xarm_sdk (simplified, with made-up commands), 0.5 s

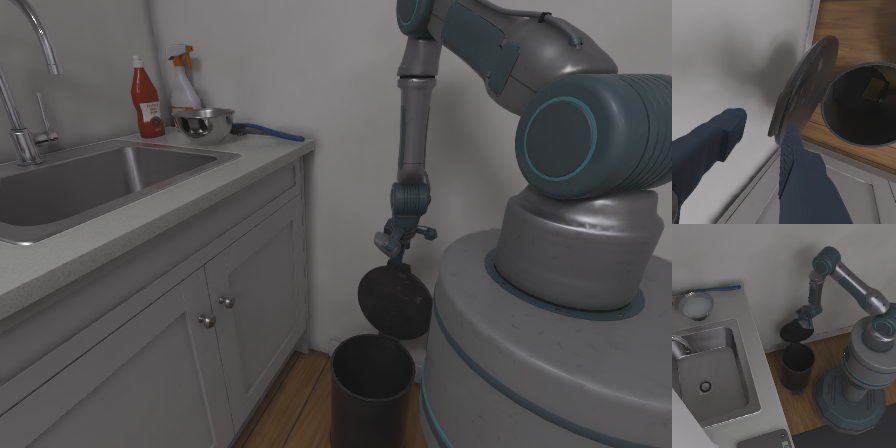R 464 -261 647, 30 -32 -90, -25 88 -40, 42. Camera -36 451 1163, 65 -62 -43, -69 -73 1
arm.set_servo_cartesian([463.7, -261.4, 646.6, -156.2, 10.4, -159.6])
arm.set_gripper_position(399)

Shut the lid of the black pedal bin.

arm.set_servo_cartesian([462.2, -253.0, 595.6, -155.1, 10.4, -159.2])
